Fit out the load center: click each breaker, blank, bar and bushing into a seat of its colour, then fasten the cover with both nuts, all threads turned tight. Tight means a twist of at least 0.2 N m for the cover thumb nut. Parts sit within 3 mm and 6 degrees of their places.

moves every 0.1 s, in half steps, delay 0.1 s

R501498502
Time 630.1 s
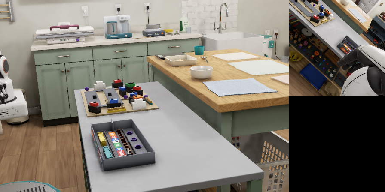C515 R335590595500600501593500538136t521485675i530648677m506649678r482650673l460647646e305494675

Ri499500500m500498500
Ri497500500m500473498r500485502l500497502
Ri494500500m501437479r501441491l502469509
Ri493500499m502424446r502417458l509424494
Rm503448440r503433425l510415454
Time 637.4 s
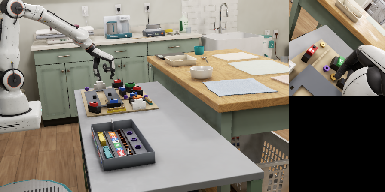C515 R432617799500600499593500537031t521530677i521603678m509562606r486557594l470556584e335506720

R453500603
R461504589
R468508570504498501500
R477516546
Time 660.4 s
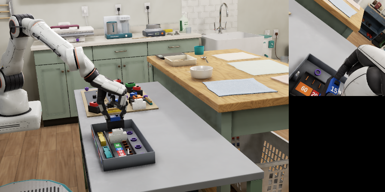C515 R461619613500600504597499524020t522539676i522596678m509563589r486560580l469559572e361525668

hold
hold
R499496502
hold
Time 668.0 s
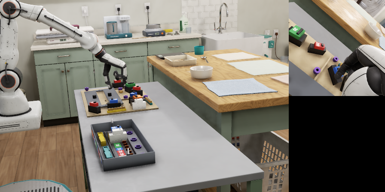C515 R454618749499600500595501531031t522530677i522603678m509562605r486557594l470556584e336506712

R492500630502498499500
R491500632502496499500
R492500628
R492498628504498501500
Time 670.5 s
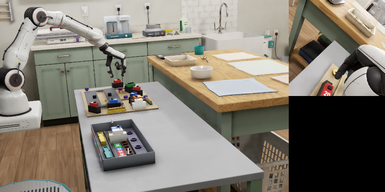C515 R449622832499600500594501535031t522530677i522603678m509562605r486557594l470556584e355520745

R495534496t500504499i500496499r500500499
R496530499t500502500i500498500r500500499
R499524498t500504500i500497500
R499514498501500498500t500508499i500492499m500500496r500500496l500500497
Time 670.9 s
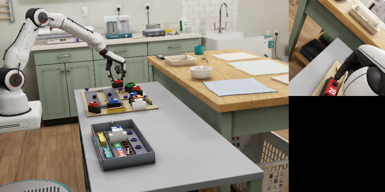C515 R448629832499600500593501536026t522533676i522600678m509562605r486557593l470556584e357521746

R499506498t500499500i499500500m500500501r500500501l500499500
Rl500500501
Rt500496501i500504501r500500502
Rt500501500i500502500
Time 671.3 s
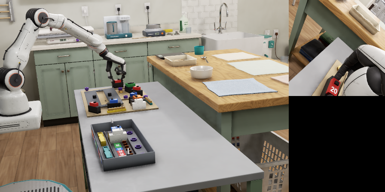C515 R448630832500600500593500536025t522533677i521598678m509561605r486557594l470556585e357521746

Rt500505500
Rt500506500
Rt500505500i500502501
Rt500503499i500499500m500500499
Rt501508498i501493499m500500496r500500497l501500497
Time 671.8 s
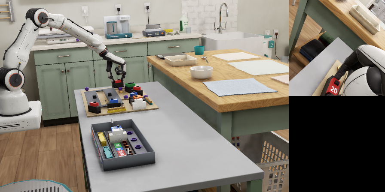C515 R448630832500600500593500536022t522537677i522599678m509562606r486557594l470556585e357521746

Rt501513496i501487497m500499495r500500496
Rt501514497i501487497m500500495r500500496l501501496
Rt501514497i502487498m500500495r500500496l501501496
Rm500500495r500500496
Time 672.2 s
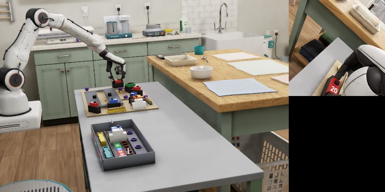C515 R448630832500600500593500536019t522539676i522597677m509561600r486557590l470556581e357521746

Rm500500496r500501496l500501497
Ri501488497m500500496r500501496l500501497
Rm500500496r499501496l500501497
R499498498m500500496r499501496l500501497
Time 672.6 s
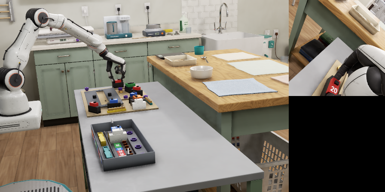C515 R448630832500600500593500536019t522539676i522597678m509561594r486558584l470558576e357521746

R498474491
R499448481m500502498r500502497l500501497
R502428455
R502428424
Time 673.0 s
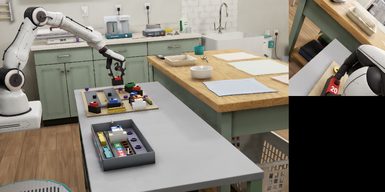C515 R448623830500600500593500536020t522539676i522597678m509563590r486559580l469559573e355519744

R504436393500502500500m500501499r499502499
R506450377
R507466369499502502500
R506478365499502502500
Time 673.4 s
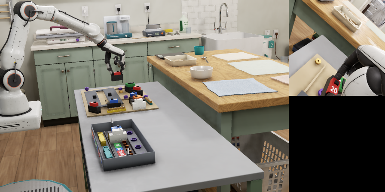C515 R450611807501600501594499535020t522539676i522597678m509564589r485561579l469559572e347511730

R506488365499504502500
R506492363
R507494361498502501500
R506494363498504501500
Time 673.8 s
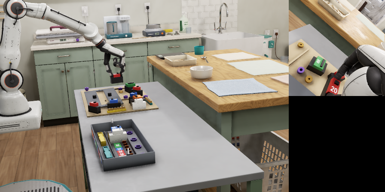C515 R451609778500600502594499534020t522539676i522597678m509564589r485561579l469559572e338507718

R508494365
R506496363498504501500
R507496361
R507496361498504499500
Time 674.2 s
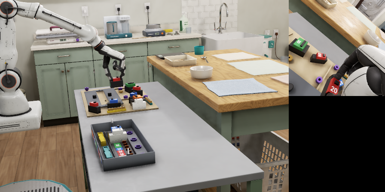C515 R453609749500600502595500531020t522539676i522597678m509564589r485561579l469559572e331505711

R508496365
R506498365498502501500
R506498365498504501500
R506498363
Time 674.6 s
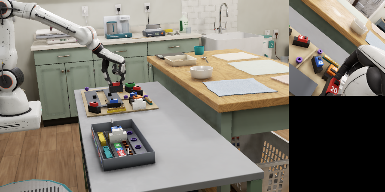C515 R455608720500600502596499530020t522539676i522597678m509564589r485561579l469559572e329505708

R506498365498504501500
R506498365
R506498363498504499500
R505500367
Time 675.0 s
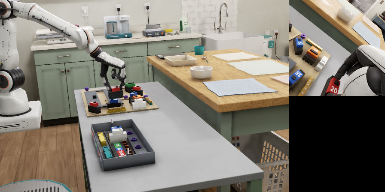C515 R456608691500600502596499527020t522539676i522597678m509564589r485561579l469559572e334506705

R506498365
R505498367498504501500
R505498369
R505498367
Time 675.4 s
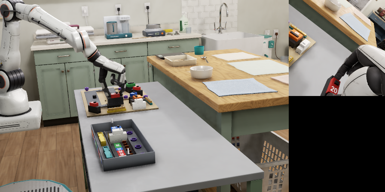C515 R458607662500600502597499525020t522539676i522597678m509564589r485561579l469559572e343508697

R505498367498502499500
R506500371498504499500
R505510381
R504524395498502499500
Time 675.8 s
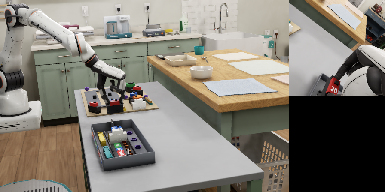C515 R460608633500600502597499524020t522539676i522597678m509564589r485561579l469559572e352514683

R502546430
R501560467
R500556492
R499542502
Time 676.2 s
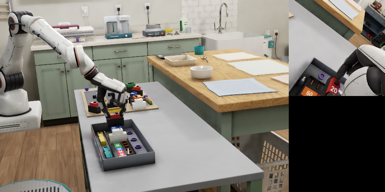C515 R461618619500600503597500524020t522539676i522597678m509564589r485561579l469559572e359521672

R499522504
hold
hold
R497496503
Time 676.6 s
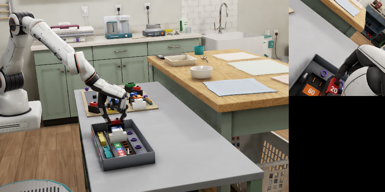C515 R461623619500600502597499523020t522539676i522597678m509564589r485561579l469559572e360522671

R498498501
R497502497501500498500
R495506495502500499500
R495510496502498499500
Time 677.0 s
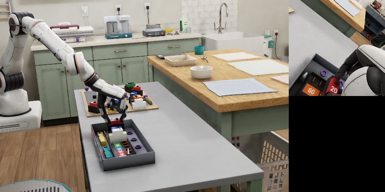C515 R460624619501600502597499523020t522539676i522597678m509564589r485561579l469559572e360522671

R496510499
R498508501500500500500
R499504502
R499504502
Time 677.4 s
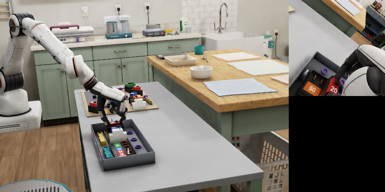C515 R460626618501600503597498524020t522539676i522597678m509564589r485561579l469559572e360523670

R499506502
hold
hold
R498496501
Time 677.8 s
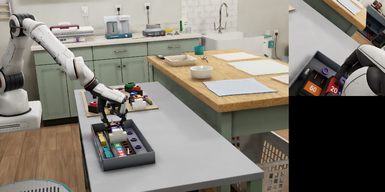C515 R460627618501600503597498524020t522539676i522597678m509564589r485561579l469559572e361524670

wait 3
R497496503
R496496505
hold
hold
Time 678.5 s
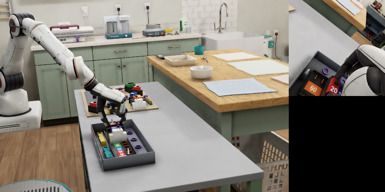C515 R460627619501600503597498524020t522539676i522597678m509564589r485561579l469559572e361524670

hold
R497506503
R497514503
R499520502
R499520502
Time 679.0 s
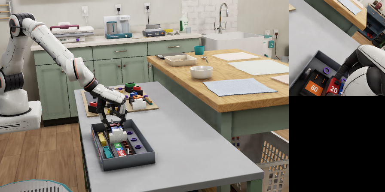C515 R460629619501600503597498524020t521539676i522597678m509564589r485561579l469559572e361524670

R498524501
R497530503
hold
R496526505
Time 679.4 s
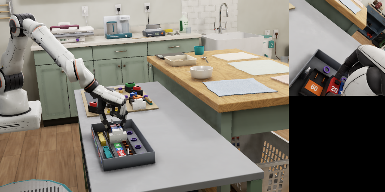C515 R460629618501600503597499524020t522540676i522598678m509564589r485561579l469559572e361524669

R496516505
R496504505
R496498505
R496492505
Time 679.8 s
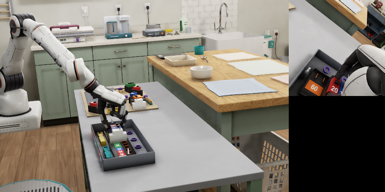C515 R460629618500600503597499524020t521540676i521598678m509564589r485561579l469559572e361524669

hold
hold
R496494505
R496498505t502509498i502490498
Rt501503499i501496499
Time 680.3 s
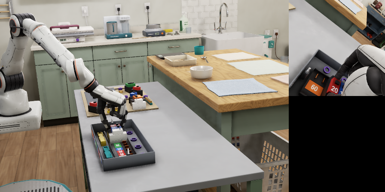C515 R460629618501600503597498524020t521540676i521598678m509564589r485561579l469559572e361524670

Rt500499500i500501500
Rt500498500i500501500
Rt501498500i500501500
Rt501497500i500502500
Ri500502500
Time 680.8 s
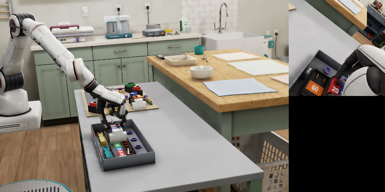C515 R460629619501600503597498524023t520538676i521600678m509564589r485561579l469559572e361524670

Rt500497500m500500501r500500501l500500501
Rt500496500i501500500m500499507r500499502l500499502
Ri500499500m500497510r501497509l501497507
Rm500498511r501498506l500498505
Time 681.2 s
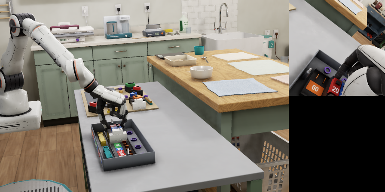C515 R460629619501600503597498524027t521534676i521602678m509564591r485561580l468559573e361524670

Rt501499501m499500508r500496506l501498507
Rm499500503r500498505l501499506
R499494502t500498500i500501500m500500503r500498504l501499505
R499472504t500498500r500500503
